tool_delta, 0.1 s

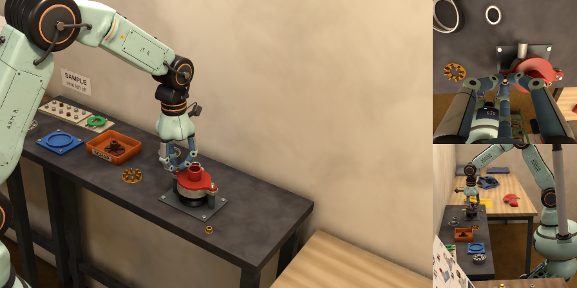R -58 769 1127, 5 100 -4, 43 -6 -90, 8, tips 0 -11 146, 10 6 146, -11 6 146. Base. Camera 855, 3 53 85, 100 -5 0

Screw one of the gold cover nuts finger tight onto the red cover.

R500500500500500500505t500497500i503502500m497501500 B500500500
